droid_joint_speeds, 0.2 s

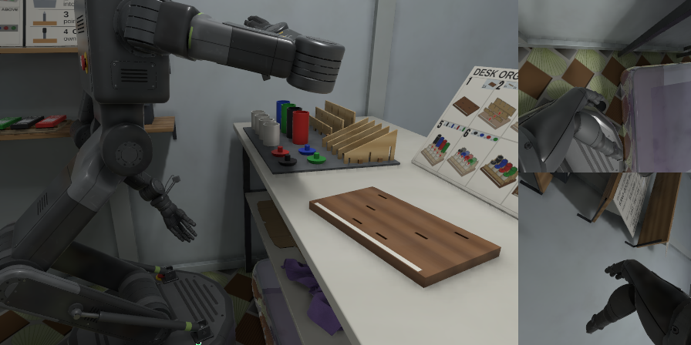R joints 76 42 -74 118 -37 4 42, 462 60 1102, 76 65 -4, -62 73 28, 96, tips 15 -12 123, 21 106 124, 4 106 125, -13 107 122, -28 104 102. L joints -20 3 5 65 59 -22 48, 219 193 410, 46 -74 -48, -18 -61 77, 96, tips 15 12 123, 21 -106 124, 4 -106 125, -13 -107 122, -28 -104 102. Torso joints 248. Base. Camera -178 -988 1091, 48 81 -34, 86 -51 -1

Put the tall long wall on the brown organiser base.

[-0.30, 0.12, 0.13, -0.02, 0.57, -0.88, 1.38, 0.00, 0.000, 0.000, 0.000, 0.000, 0.000, 0.000, 0.000, 0.000, 0.000, 0.000, 0.000, 0.000, 0.000, 0.000, 0.000, 0.01, 0.00, -0.01, -0.02, 0.02, 0.01, -0.01, 0.00, 0.000, 0.000, 0.000, 0.000, 0.000, 0.000, 0.000, 0.000, 0.000, 0.000, 0.000, 0.000, 0.000, 0.000, 0.000, 0.002, 0.000, 0.000, 0.00]
